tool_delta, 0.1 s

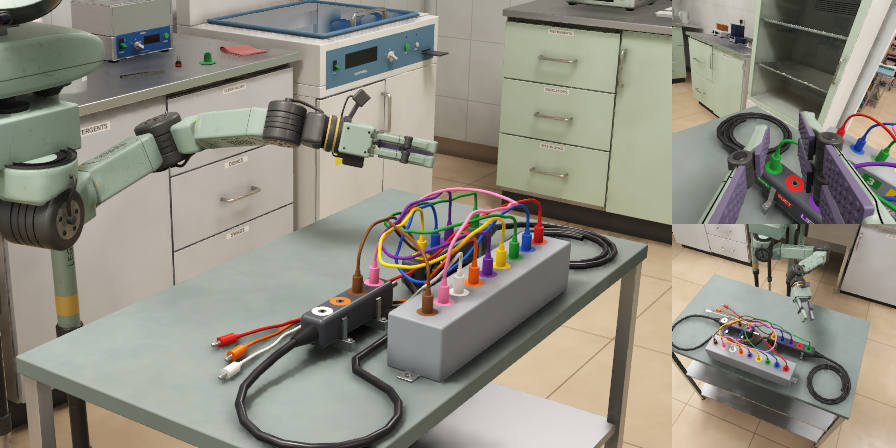R 157 531 1867, 98 19 -2, 2 -20 -98, 26. Base. Camera 1576, 0 33 94, 100 -1 0

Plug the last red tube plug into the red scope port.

R522524469510495485500 B500500500
